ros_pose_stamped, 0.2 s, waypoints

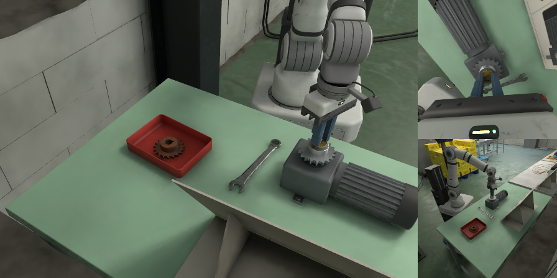R 470 69 145, 0 0 -100, 77 -64 0, 16. Camera 1118 -13 686, -72 -18 -67, -26 97 1
pose: {position: {x: 0.4697, y: 0.0688, z: 0.1448}, orientation: {x: -0.906, y: -0.423, z: 0.000, w: 0.002}}
gripper: {position: 0.0163}

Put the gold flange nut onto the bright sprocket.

pose: {position: {x: 0.4698, y: 0.0689, z: 0.1446}, orientation: {x: -0.906, y: -0.424, z: 0.002, w: 0.003}}
gripper: {position: 0.0105}
